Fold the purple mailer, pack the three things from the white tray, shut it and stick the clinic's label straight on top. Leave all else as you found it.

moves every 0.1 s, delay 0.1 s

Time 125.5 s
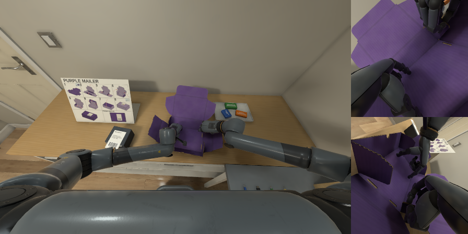C555 R546663339508593537404497526000t516536607i524551608m506544572r487541564e619576260 L503672336502600501467501406064t514509622i528401625m506456574r487459565e413605276 E500555

R494511492499511500500t504514493i499489493m500500497r500500497
R495511494499512500500m500500497
R497508498499509501500m500500497r500500497
Rm500500497
R500505501499501500500
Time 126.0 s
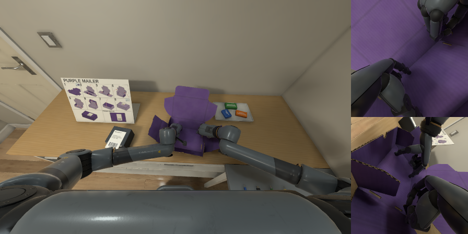C555 R544666335513593536409497542000t514536608i524549608m506546567r487541560e615589249 L503673336502600500467501406064t514509622i528401625m506456574r487459565e414605276 E500555

R501505502m500500498r500501497
hold
R501503503499499500500
R503500508499494500500t507515492m500499498r500501499
R506496513499489500500
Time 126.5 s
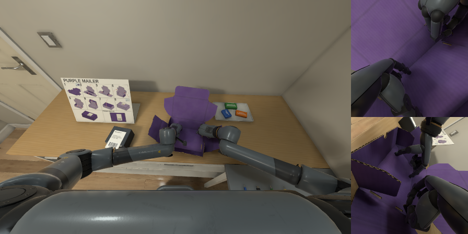C555 R544666335512593536409497540000t514536607i524549608m506546565r487542557e615589249 L503672336502600500467501406064t514509622i528401625m506456574r487459565e414605276 E500555

R508495516499489499500
R509496518499491499500
R509497518499495500500
R508499518
R506501515
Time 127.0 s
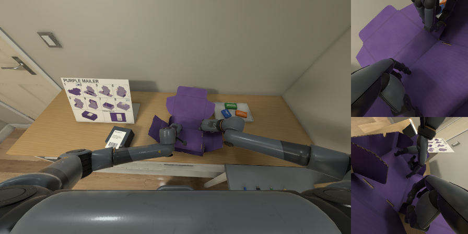C555 R547662342507593537404496526000t516536608i524550608m506545563r486542557e618576261 L503673336502600500467501406063t514509622i528401625m506456574r487459565e414605277 E500555

R504502513
hold
hold
R502504505500499499500
hold
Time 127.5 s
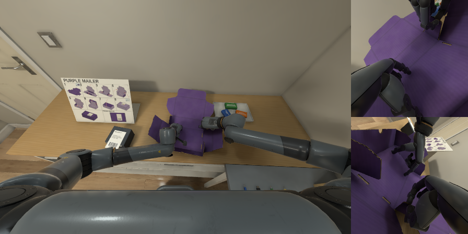C555 R547661344506593536404496526000t516536608i524550608m506545563r486542557e618574264 L503673336502600500467501406063t514508622i528401625m506456574r487459565e414605277 E500555

hold
R500502504499500500500
hold
R501503504
hold
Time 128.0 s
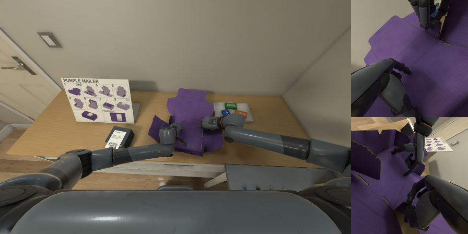C555 R547661344506593536404496526000t516536608i524550608m506545563r486542557e618573265 L503672336502600500467501406063t514509622i528401625m506456574r487459565e414605276 E500555

R500502503499500500500
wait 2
R501502504
Rt505514492i499489493
Rt502507497i499495497
Rt500499500i500499500
Ri500501500
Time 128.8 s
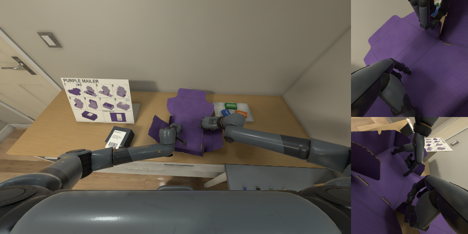C555 R547661344505593535404496526000t516536608i524550608m506545563r486542557e618573265 L503672336502600500467501406064t514509622i528401625m506456574r487459565e414605276 E500555

Rt500498500i500502500
R500503503500500500500t500498500i500503500
Rt500497500i500504500
Rt501494499i501509500m500499505r500499504
Rt501497499m500498507r500498506
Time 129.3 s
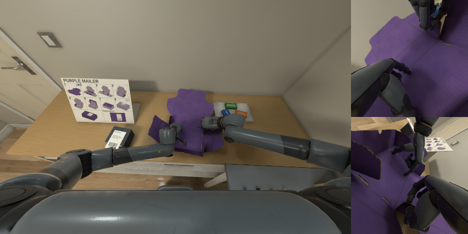C555 R547661344506593536404496526000t516533608i525553608m506545563r486542557e618573265 L503672336502600500467501406064t514509622i528401625m506456574r487459565e414605276 E500555

Rt501500500m500499508r500498507
Rm500500506r500499506
R502503507500500499500m500501504
R504504514501500498500m500500503
R504504518m500500502r500500501
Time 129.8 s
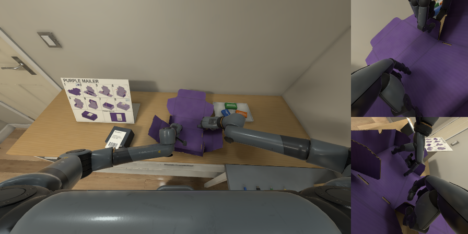C555 R547661345506593536404496526005t517531608i525561608m506544573r487540565e618573265 L503672336502600500467501406064t514509622i528401625m506456574r487459565e414605276 E500555

R503503518r500500501
R503503514
hold
hold
hold
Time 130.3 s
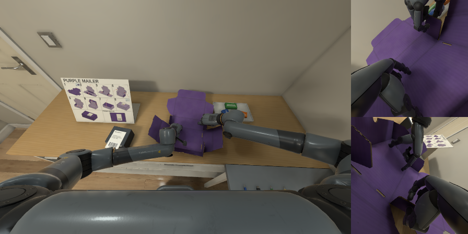C555 R549662351507593537404497526005t517531608i525561608m506544575r487540567e616573269 L503672336502600500467501406064t514509622i528401625m506456574r487459565e414605276 E500555

Rt500505500i500496501
hold
Ri500495500
Rt500498500i499494500
Rt500498499
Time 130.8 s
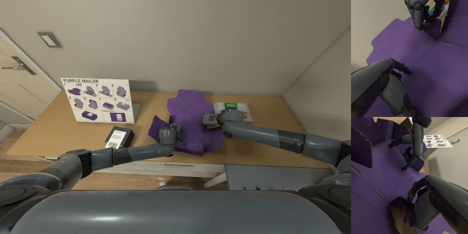C555 R549662351507593537403497526000t517534608i525556609m506544575r487540567e616573269 L503672336502600500467501406064t514509622i528401625m506456574r487459565e413605276 E500555

Ri499495500
Rt501505498i500498498m500500499
Rt501511496i499494495m500500497r500500498
R500502503t502516493i499489492r500500497
Rt502515493i499489493m500500497
